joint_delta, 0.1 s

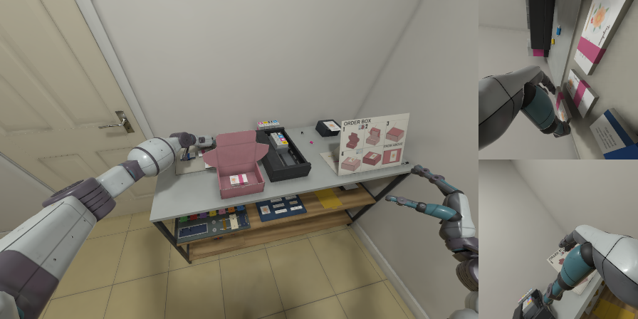R joints -15 18 45 122 100 -26 7, 461 -549 273, 84 53 -12, 53 -76 37, 119, tips 21 -14 152, 30 130 154, 6 130 154. L joints 68 32 -64 60 81 -22 -85, 969 219 42, 75 17 -64, -23 97 0, 57, tips 22 -4 153, 21 -109 155, 9 -54 81. Torso joints 539. Base. Head 0 45. Camera 149 -1 699, 71 0 -70, 0 -100 0

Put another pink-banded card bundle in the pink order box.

R499500500501499500500500 L496555489589430490605485t500489500i501511501m500499499 B500500500
